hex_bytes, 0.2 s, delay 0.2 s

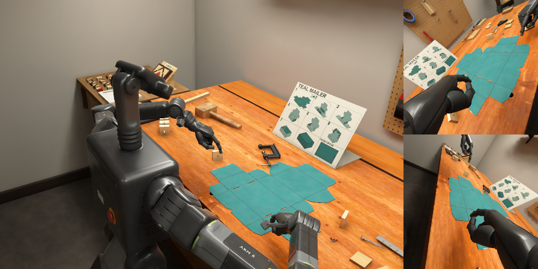R 257 888 951, -7 98 17, -1 -17 98, 0, tips 32 78 95, 29 110 121, 6 40 64, -9 38 59, -22 37 55. L 16 791 1360, 7 99 -7, -100 7 -1, 0, tips 33 -78 94, 28 -110 121, 6 -40 64, -10 -38 58, -22 -38 54. Base. Camera 934, 0 46 89, 100 0 0

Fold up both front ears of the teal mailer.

7FD7E18A68078117FBFFF8008008008008008008008008008008008008008008007CD88D98C82D8339C0FFF800800800800800800800800800800800800800800800800800800
